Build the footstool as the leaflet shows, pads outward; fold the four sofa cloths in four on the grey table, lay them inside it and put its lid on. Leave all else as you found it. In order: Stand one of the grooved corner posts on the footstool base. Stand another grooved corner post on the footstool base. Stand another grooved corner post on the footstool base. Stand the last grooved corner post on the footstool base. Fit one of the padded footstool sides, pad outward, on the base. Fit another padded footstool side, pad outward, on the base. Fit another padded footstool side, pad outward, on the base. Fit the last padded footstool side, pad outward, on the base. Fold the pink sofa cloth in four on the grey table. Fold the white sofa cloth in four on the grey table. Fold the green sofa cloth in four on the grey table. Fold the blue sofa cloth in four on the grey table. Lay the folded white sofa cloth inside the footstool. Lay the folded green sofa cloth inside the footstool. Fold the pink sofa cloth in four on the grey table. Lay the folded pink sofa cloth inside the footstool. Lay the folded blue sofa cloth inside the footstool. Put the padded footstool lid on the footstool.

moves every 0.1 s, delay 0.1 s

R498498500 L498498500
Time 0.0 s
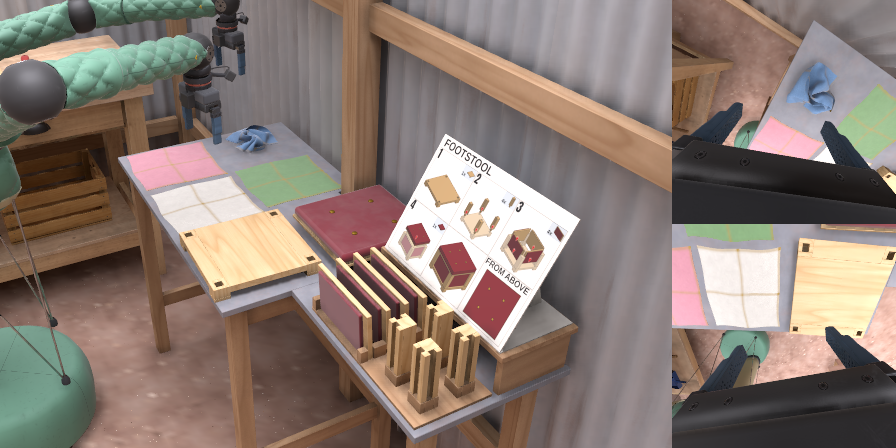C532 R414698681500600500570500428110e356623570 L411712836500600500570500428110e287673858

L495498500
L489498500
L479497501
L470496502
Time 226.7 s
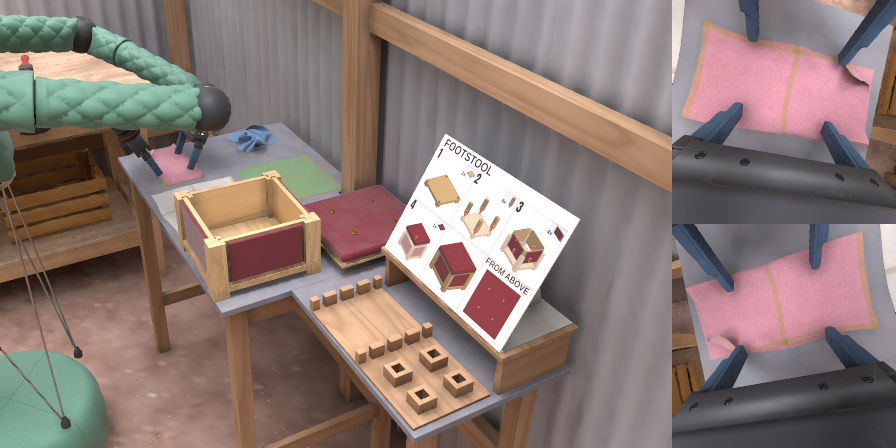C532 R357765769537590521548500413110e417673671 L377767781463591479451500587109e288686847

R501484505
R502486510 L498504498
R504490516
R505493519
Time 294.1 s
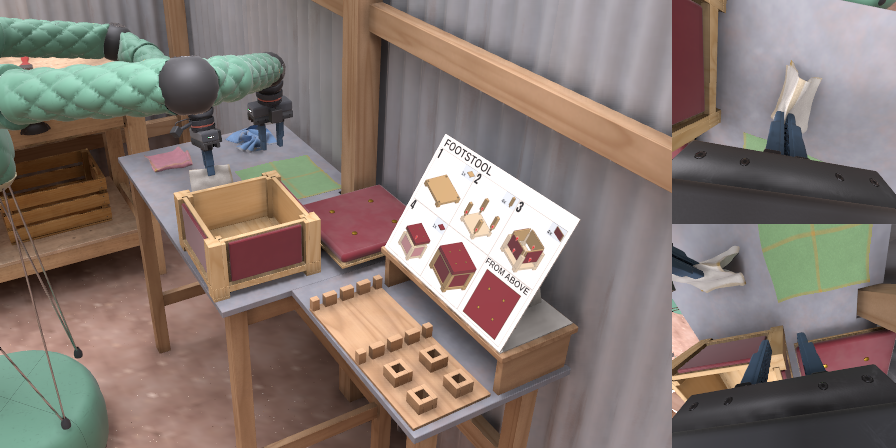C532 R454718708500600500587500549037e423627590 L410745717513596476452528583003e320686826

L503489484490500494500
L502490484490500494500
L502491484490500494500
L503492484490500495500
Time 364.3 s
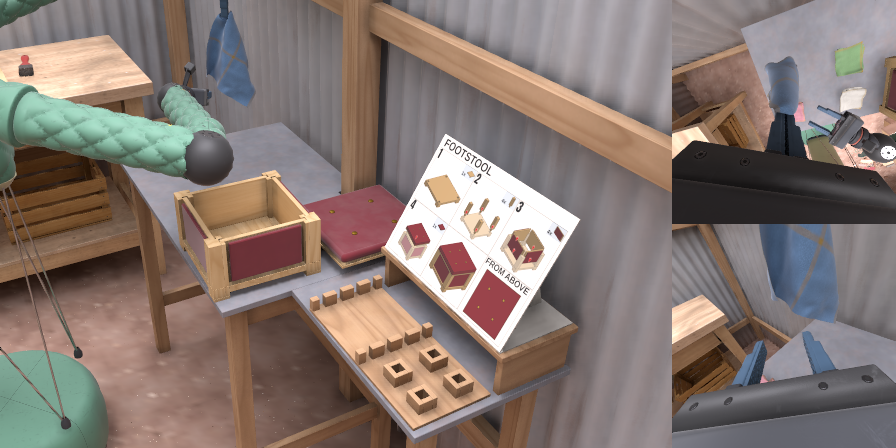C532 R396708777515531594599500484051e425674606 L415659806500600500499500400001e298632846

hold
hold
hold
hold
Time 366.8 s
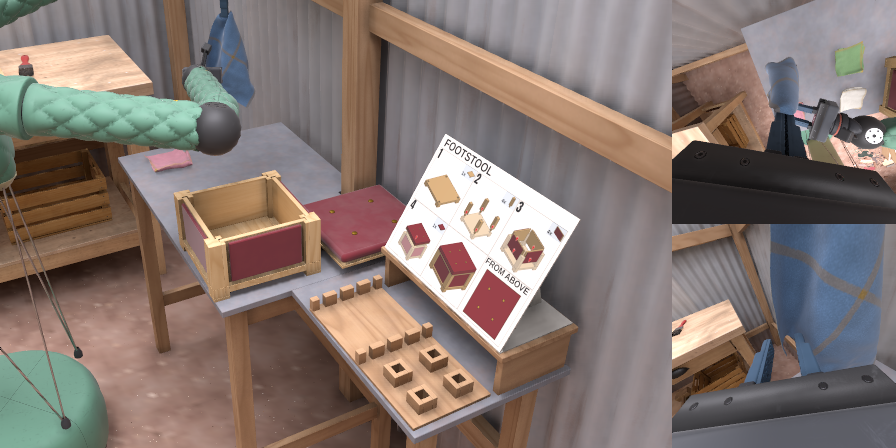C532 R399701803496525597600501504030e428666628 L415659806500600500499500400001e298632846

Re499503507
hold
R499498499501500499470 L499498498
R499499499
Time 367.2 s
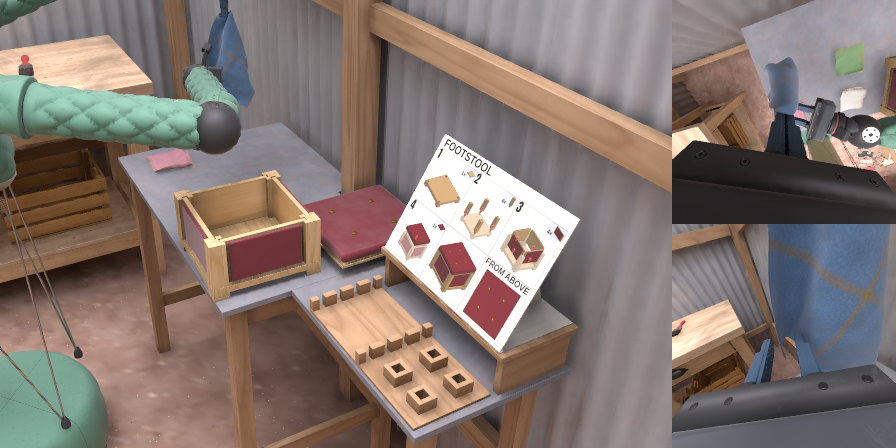C532 R399700803496525597600501504030e427667628 L415659806500600500499500400001e298632847

R499499499500500500500
hold
hold
hold
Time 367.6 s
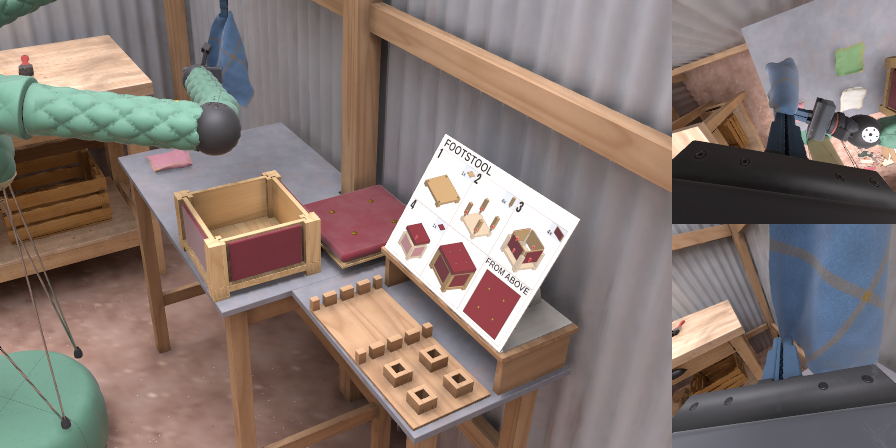C532 R399701803496524597600500504002e427667628 L414659806500600500499500400001e298632847

hold
R499499498
R499500496499500500500 L498500498
R500501494497500500500 L497502498500499500500
R500503492494499500500 L496505498500498500500
R500506489492499499500 L495507497500498500500
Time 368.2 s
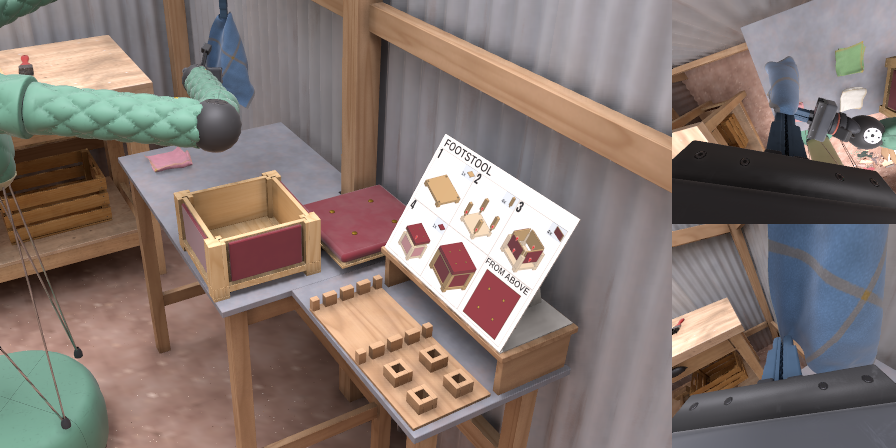C532 R399702801496529596600501504002e428661628 L414661806500600500500500400001e297633847

R501508485490499499500 L493509497500497500500
R501509483488499499500 L492511497500496500500
R501509482488499499500 L491512497500496500500
R501509482487499499500e494436517 L491512498500496500500
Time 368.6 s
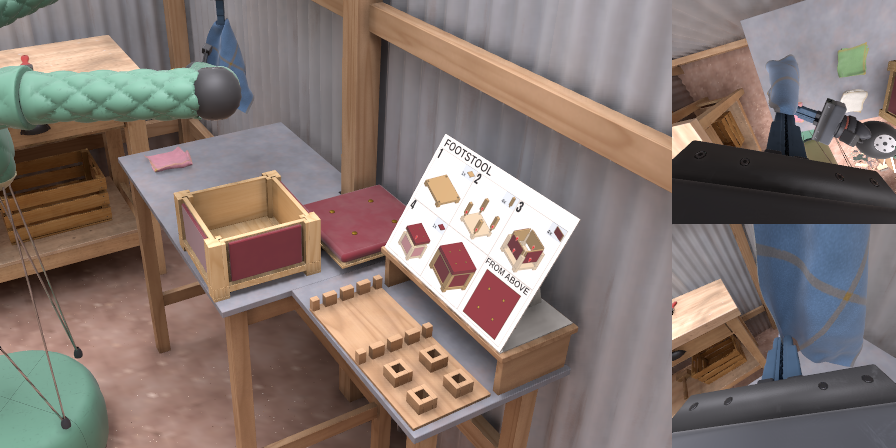C532 R399706795495543590600500505002e428641629 L411666805500600500505500400001e294635849

R502509481487499499500e490432521 L492512497500496500500
R503507481487498499500e485430526 L492512497500496500500
R504505481488498499500e480428529 L492512497501496500500
R505503481488497499500e475427534 L492511497501496500500
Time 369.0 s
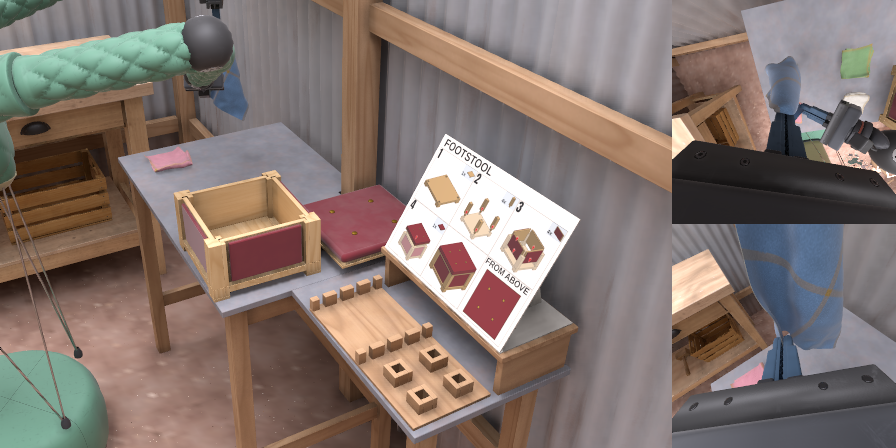C532 R401710788494558581600500508002e423614635 L408672805500600500511500401001e292638850

R505502480487497499500 L492511497500495500500
R506501480488497499500 L492511497500496499500
R505500484491498499500 L494509497500497499500
R503500488493498499500 L496506497500498500500
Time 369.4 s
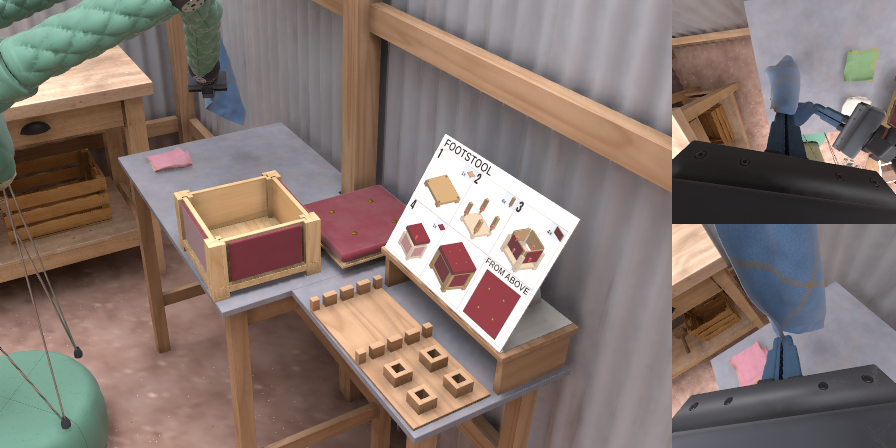C532 R404711780492570571599500512002e411587645 L405677804501600500517500402001e289641852

R502500491495498499500 L497504497500498501500
R502500491495498499500e486485522 L497504497500498500500
R502500491495499500500e490491516 L497504497500498500500
R501499491495499500500e494496512 L496503498
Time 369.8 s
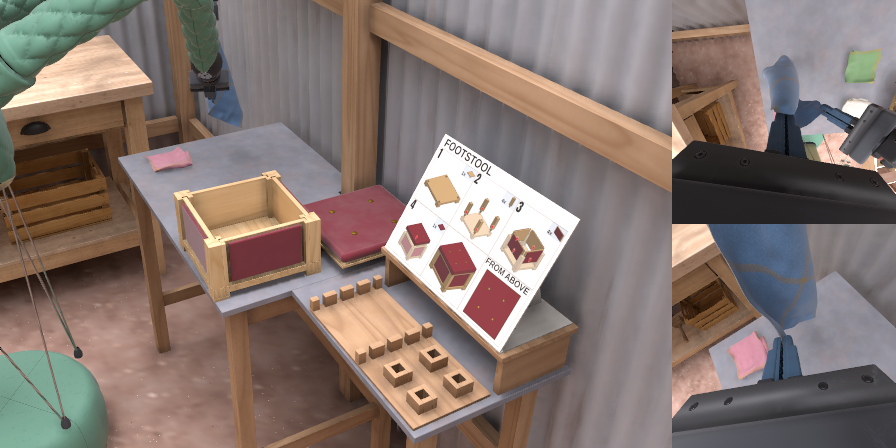C532 R405711777491575566599500514002e405579651 L404680803500600500520500402001e288642852

R501498492495499499500e499501507 L496503498500499500500
R501499492495498499500e501504505 L496503498500498500500
R502499492495498499500e502505505 L497504498500498500500
R503499493496499499500e502505505 L497504498500498500500
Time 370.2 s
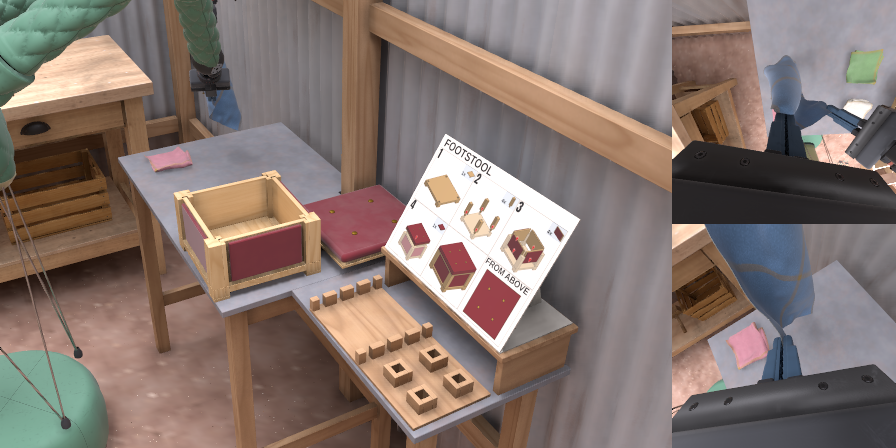C532 R406711774490579560599500516002e403576652 L402682803500600500523500403001e287643853

R503497492494498499500e501503505 L496505497500498500500
R503495489491496498500e500502505 L493509497500497500500
R505493487490495497500e498500505 L492511497501496500500
R505493487489495497500e498501507 L492512497500495500500
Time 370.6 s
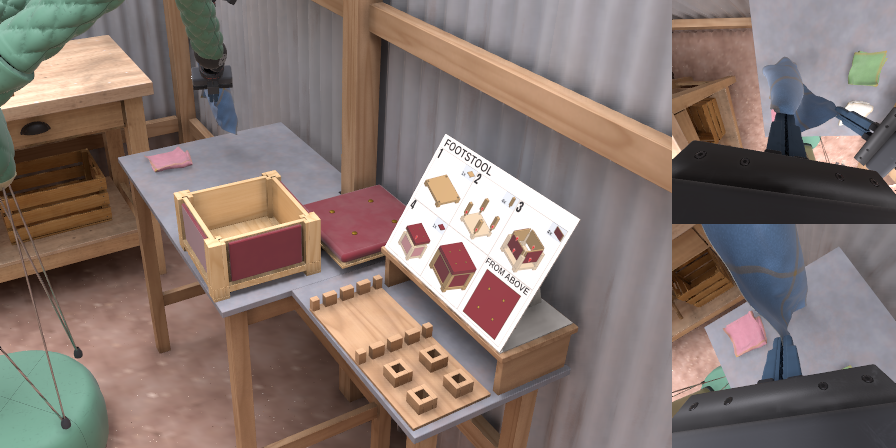C532 R408710770490586550598499521002e400572653 L400686803500600500527500404001e285645854

R505493488489495498500e499502507 L492512496500495500500
R505494489490495498500e500503508 L492512496500496500500
R504495489490495497500e500504510 L493512497500496500500
R503494490489495497500e500504512 L493512497500495500500
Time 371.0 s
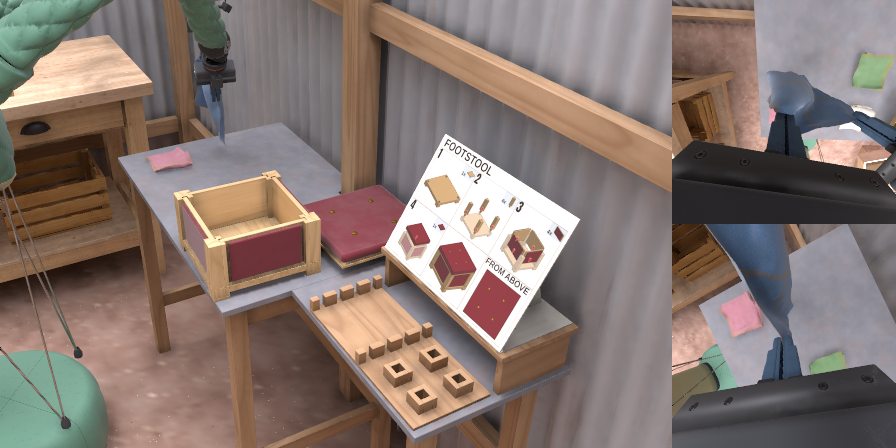C532 R410708766490593535596500528002e397569654 L397692802500600500533500406001e282648855

R501495492490494497500e501506513 L492512496500495500500
R500496494490494496500e500506515 L491512496500496500500
R500497495490494496500e497505519 L492512497500496500500
R499497496491494496500e495504522 L492511497500495500500
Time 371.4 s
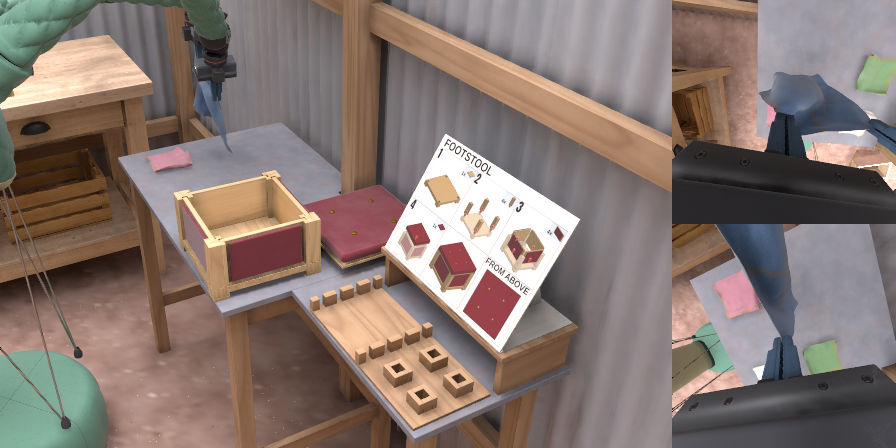C532 R410707763493598520593500536002e394567659 L394698801500600500539500408001e280651856

R499497496491494496500e496505521 L492512497500495500500
R499497496491493496500e496506521 L492512497500496500500
R500497496491494496500e497507520 L493511497500496500500
R500498496492495497500e499508518 L494508497501497500500
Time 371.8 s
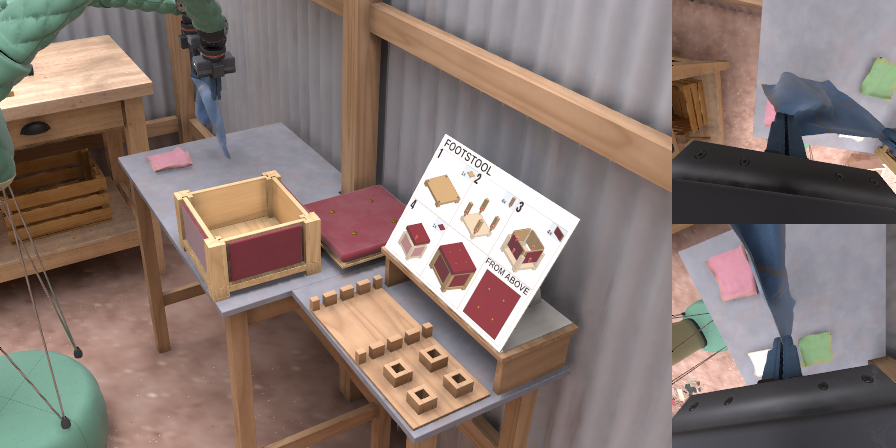C532 R410706762497600507590500544002e390565666 L390703801500600500545500411001e277653857

R499498496494496497500e503509513 L495506497501497500500
R499498497497497498500e507512507 L497504497500498500500
R500498497498499499500 L498501498
hold
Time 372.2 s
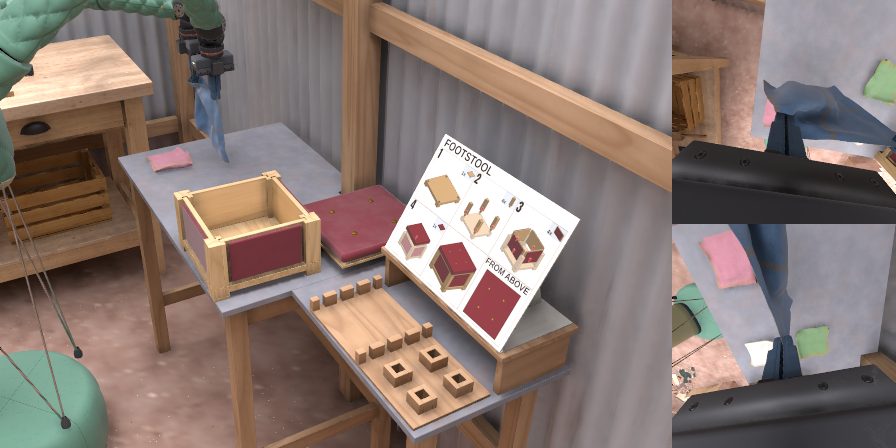C532 R410706762500600500588500548002e389566668 L389706800500600500548500412001e276654857

hold
hold
R499499499
hold
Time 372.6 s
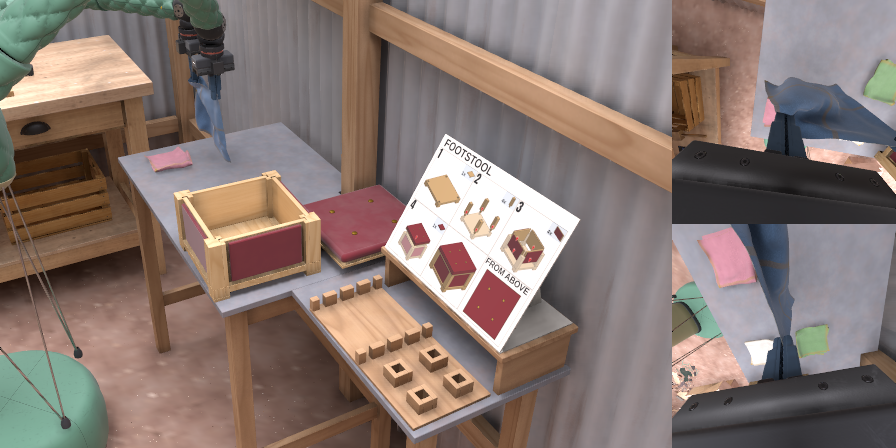C532 R410706762500600500588500548002e389566668 L389706800500600500548500412001e276654857

L500499498
hold
L500498498
L500498498
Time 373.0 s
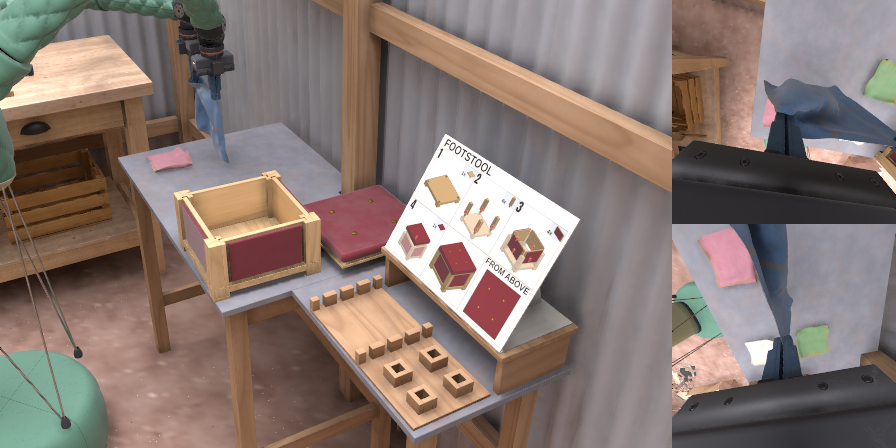C532 R410706762500600500588500548002e389566668 L389706800500600500548500412001e276654857

hold
hold
hold
hold
hold
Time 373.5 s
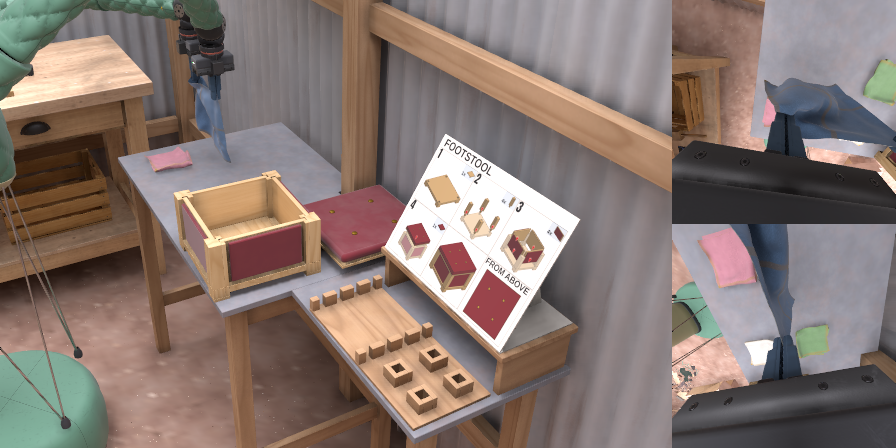C532 R410706762500600500588500548002e389566668 L389706800500600500548500412001e277654857

hold
R502500499500499501500e514517500 L501499499500499501500
R504502500e521524498 L503500501499499502500
R508504502499500503500e527531496 L506503502498500503500
R510505504498500504500e530537496 L508504503497500505500
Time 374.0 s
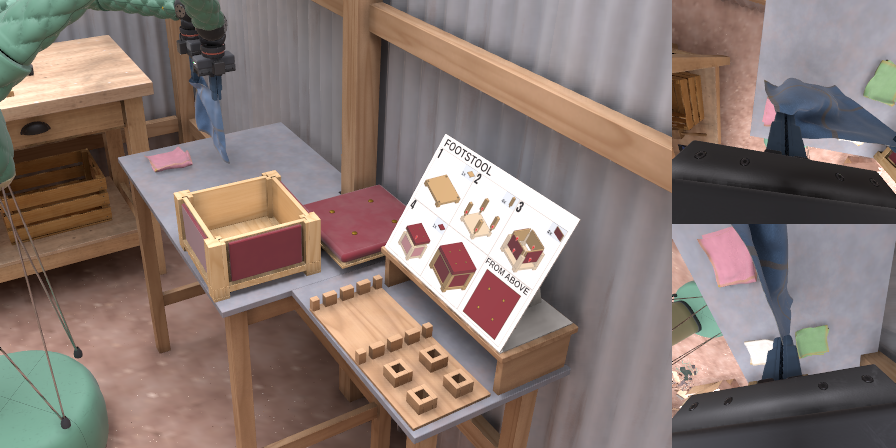C532 R411707762499600499587502548002e395571666 L390706801498600499548500412001e278655856

R513507505498500505500e531544497 L510506505497500506500
R515509506498500505500e530547498 L511506506497500507500
R515509506498499505500e529549500 L511506507496500508500
R515509507498499504500e526548503 L511506507496500508500
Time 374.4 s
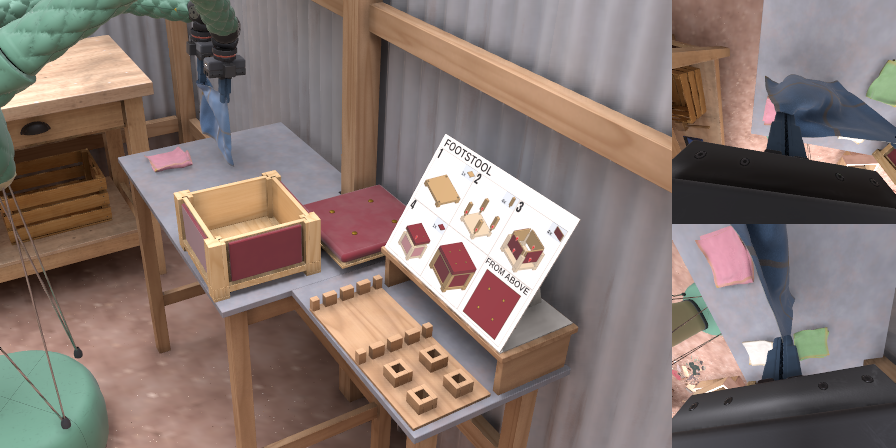C532 R418711765491599495587510548002e406586662 L395710804488599494548500412001e285656854

R515510506498500504500e523548504 L511507507497499506500
R514511507498500504500e520549506 L512508507497499506500
R514511507498500503500e516547507 L513510507497500505500
R515512507499500502500e511540512 L515511507498500504500
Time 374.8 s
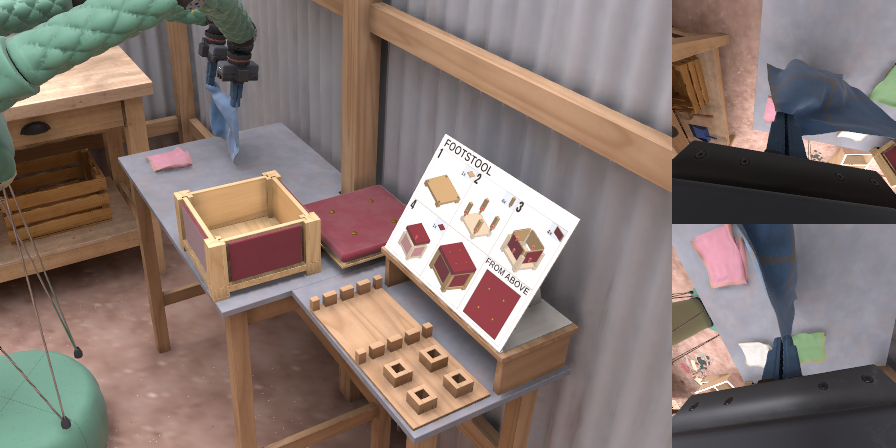C532 R424716769485599492586517548002e414602662 L400714808478597488549500413001e291658851

R514513507499500502500 L515512507499500504500
R513512507 L515512507499500504500
R513512507500500501500 L515513507498500503500
R514511506500500501500 L515512508498500502500
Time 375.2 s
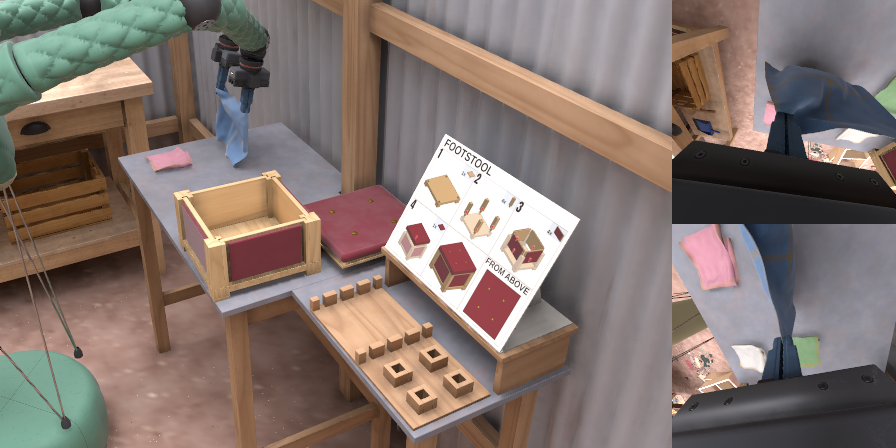C532 R431722772483598490586520548002e416611666 L407720811472595485549500413001e299661847

R514513507e505537516 L515513507499500502500
R514513507500500500500e506541513 L515513507
R515515506e504540515 L516514507
R515514507 L516515508
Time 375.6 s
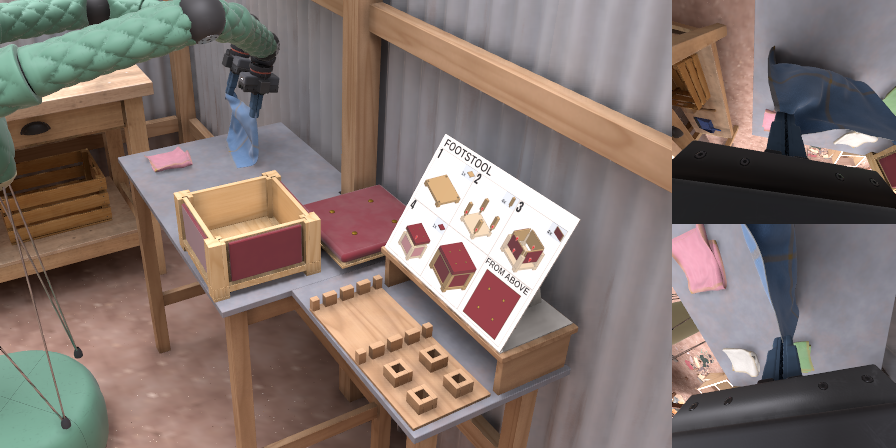C532 R437728776481598490585521548002e418622668 L414726815470594483549500413001e305664843

R514513507501500498500 L516515508501500498500
R513513507502500497500 L515514508502500497500
R513513507502500497500 L515514507503500496500
R514514507501500497500 L516515507503500495500
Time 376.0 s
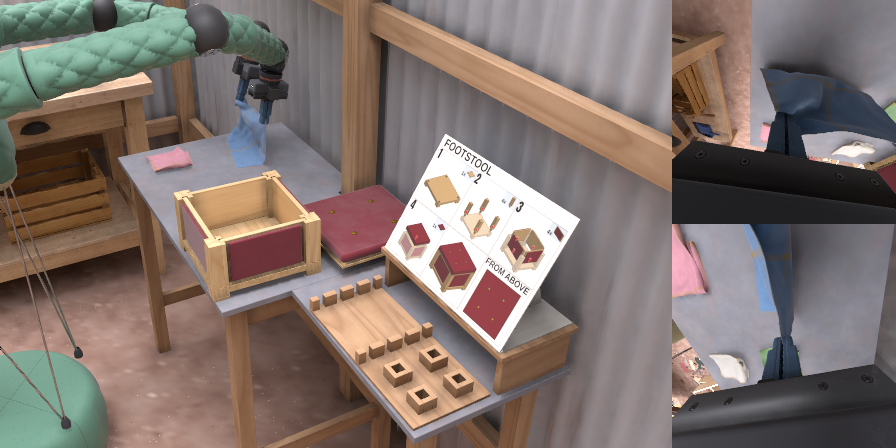C532 R443734780484598491586519548002e417628673 L421733819472595485548500413001e310666839

R515514507501500497500 L516515508503500495500
R514514507502500498500 L516515507503500495500
R513512505502500498500 L514513506503500495500
R511510504501500498500 L511511506502500496500
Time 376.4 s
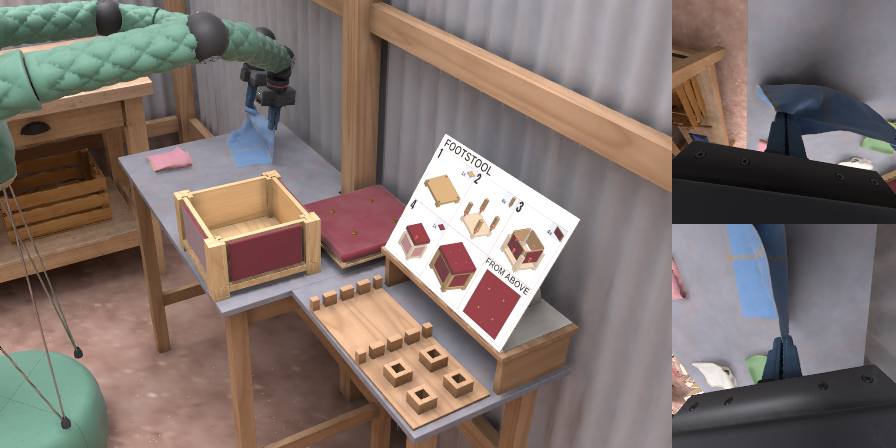C532 R450741783487599493586515548002e416634677 L428741823478597488548500412001e313669836

R507507503501500498500 L508506504502500497500
R504503502 L505504502
R502500500 L503500500
hold
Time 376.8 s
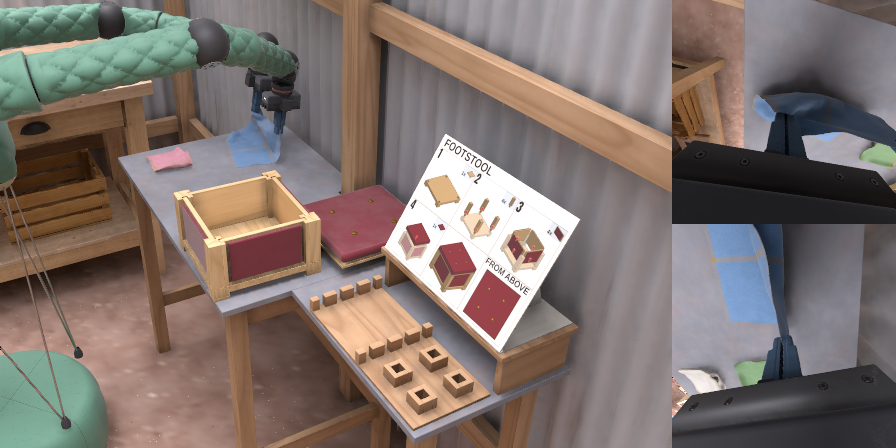C532 R453744785489599494587513548002e416636679 L431744825482598490548500412001e315670835

hold
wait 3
R500498498
R500497498
hold
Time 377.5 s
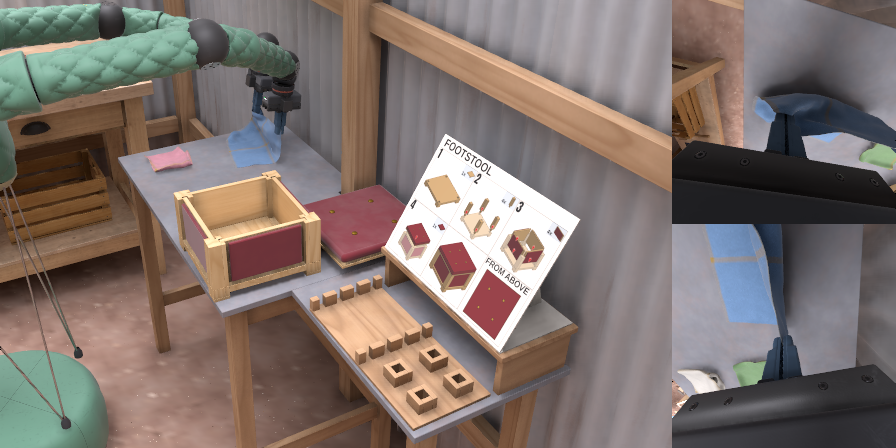C532 R453744785489599494587513548002e416636679 L431744825482598490548500412001e315670835

hold
hold
R499496498 L498496498
R498494497 L497493497499500502500
R497490496499500501500 L496488496498500503500
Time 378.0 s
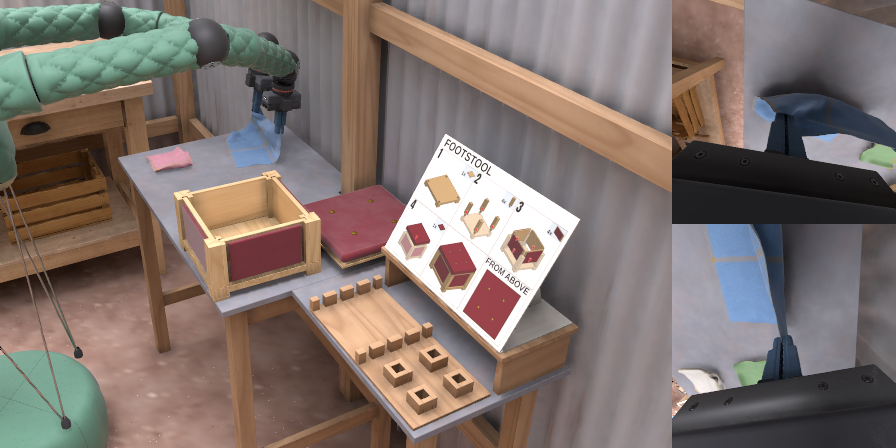C532 R453743785489599494587513548002e416635678 L431743825481598490548500412001e315670835

R496487495 L496485495497499504500
R495484495499500501500 L494482494497499506500
R495482494499500502500 L493479493496500507500
R494481494499500503500 L492478493496500507500
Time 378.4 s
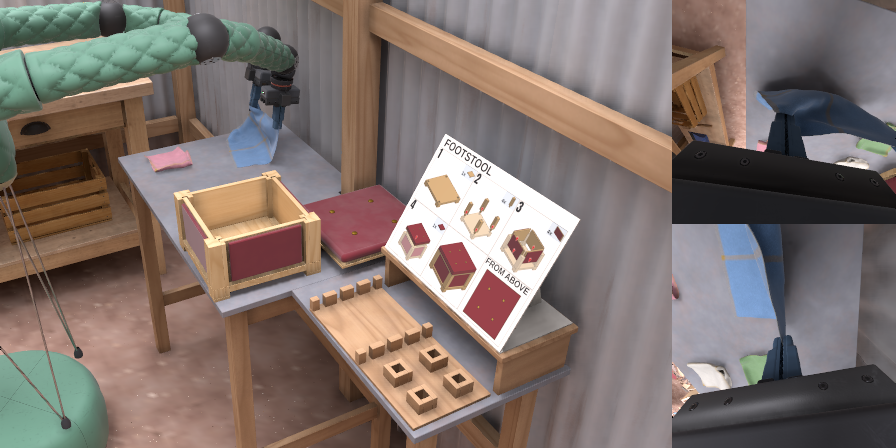C532 R451737783487599493587515548002e416632676 L429736823473595485549500413001e316667834

R494481493499500502500 L491479493496500507500
R493481493498499502500 L491479492496500507500
R493481493498499503500 L490478492496500507500e515494489
R493482493499500503500 L489478491497500507500
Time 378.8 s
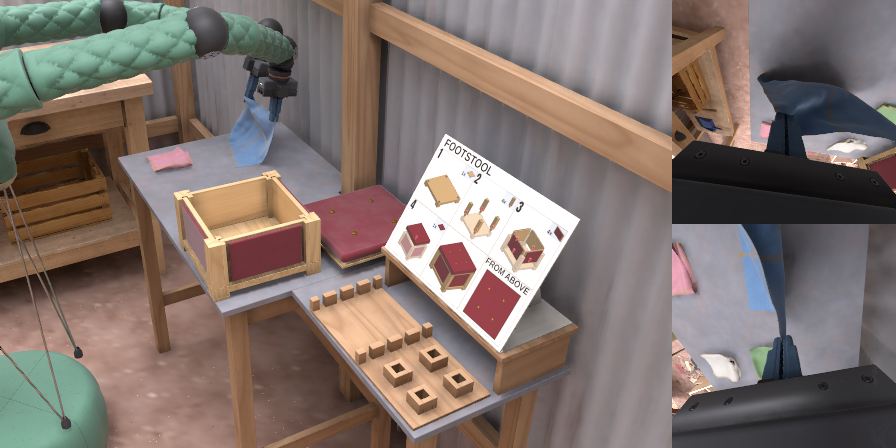C532 R449730781483598490586519548002e417627674 L425728820464591479549499413001e317664834

R493482492499500503500 L489479491497500507500e513491490
R493484493499500502500 L490482491497500506500e515488490
R494487494499500502500 L492484493497500505500e513486490
R496490495 L493487495498500504500e513489490
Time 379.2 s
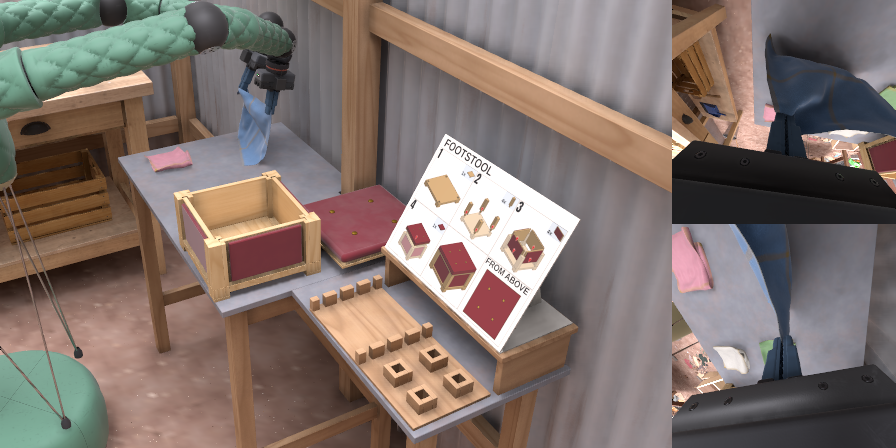C532 R446724778480597489585522548002e417624671 L421721817456586476548500413001e318657834

R497493497499500501500 L495491497498500503500e514494489
R498495498 L497495497
hold
hold
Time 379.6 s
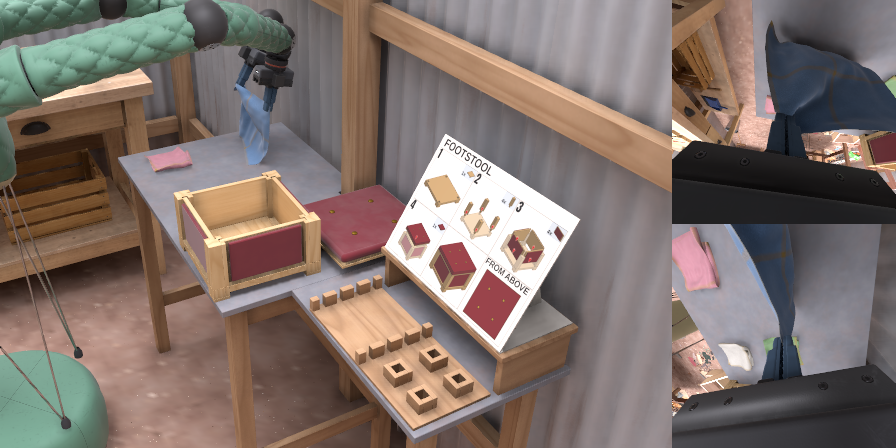C532 R446722778479597488585524547002e417622671 L420719816454585474548499412001e318654834

hold
hold
hold
hold
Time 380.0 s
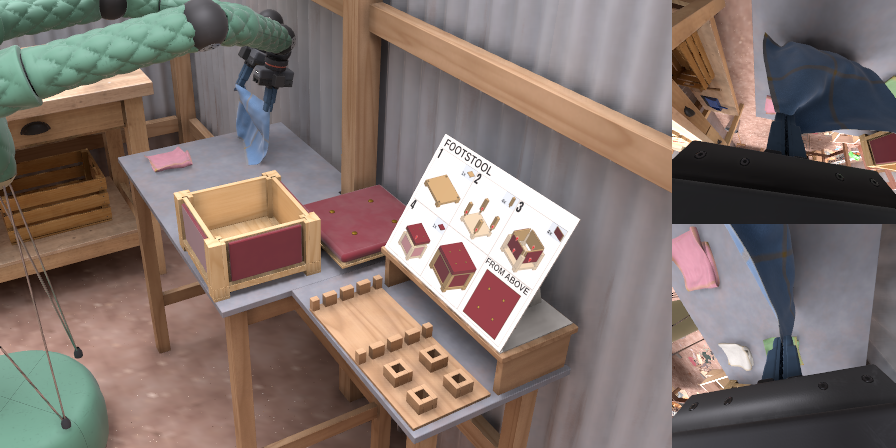C532 R446722778479597488585524547002e417622671 L420719816454585474548500412001e318654834

hold
hold
hold
hold
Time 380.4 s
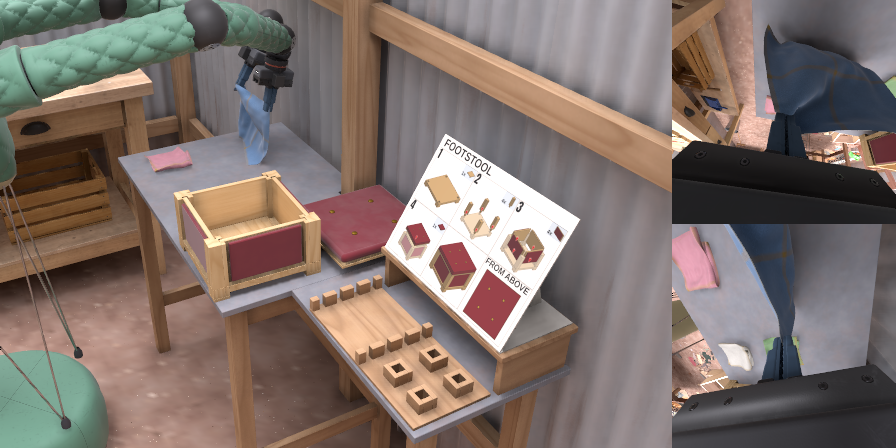C532 R446722778479597488585524547002e417622671 L420719816454585474548499412001e318654834

hold
hold
R500497498 L501497499501500499500
R501495499 L503495500502500498500
R503493500501500499500 L504492501502500497500
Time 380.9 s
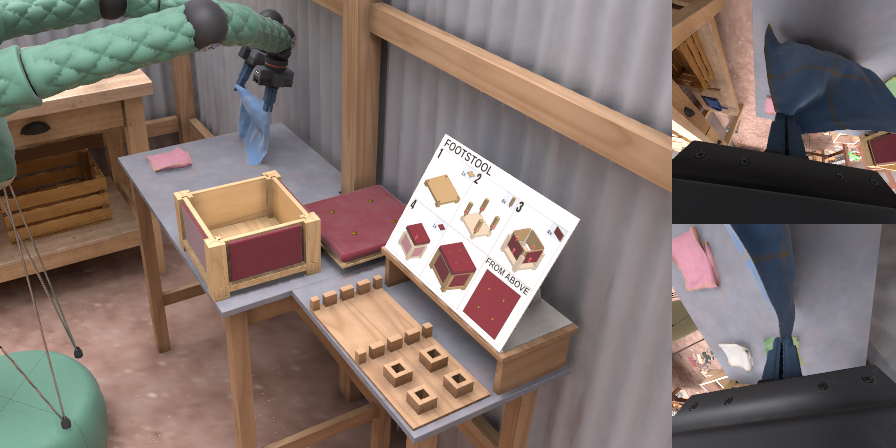C532 R446722778479597488585524547002e417622671 L421718817455585475548500412001e318653834

R504491501501500498500 L505491502503500495500
R505488501501500498500 L507490503504499494500
R505487501502500498500 L509488504504499493500
R506487501502500497500 L510487504504500493500
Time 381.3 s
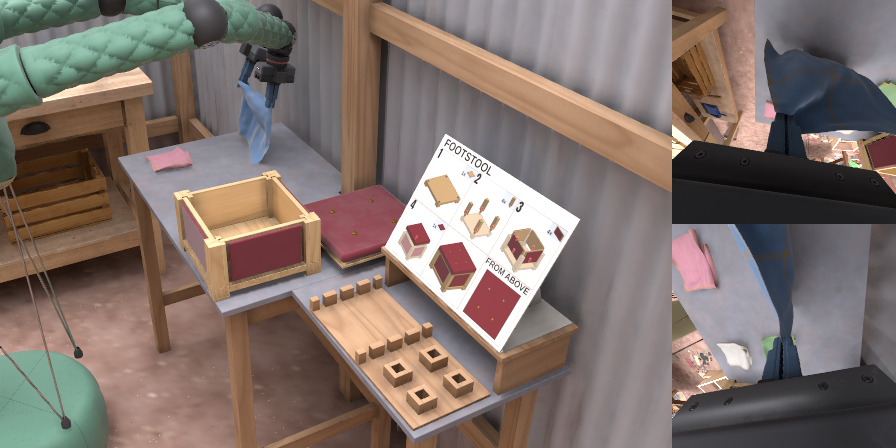C532 R448718779482598490585521548002e417620670 L423715818461589478549500413001e317650835

R507487502501500497500 L510487504504501492500
R507487502501500497500 L510488503504500492500
R506487502502500497500 L510488504505500493500
R507488503502500497500 L510490504505500493500
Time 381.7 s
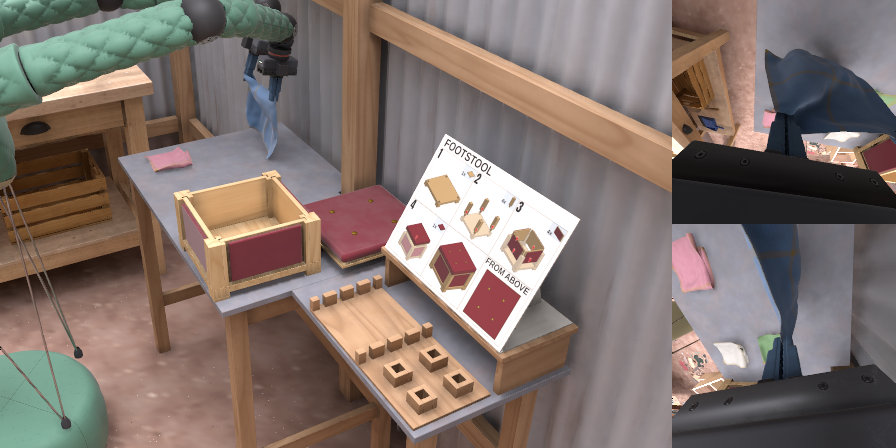C532 R451713780486599492586516548002e416617670 L428710821471594484549500413001e316647836

R508489503502500498500 L510491504504500493500
R509491503502499497500 L510493504504500492500
R510491503502499497500 L511495504504500492500
R509492504502499497500 L511496505504500493500
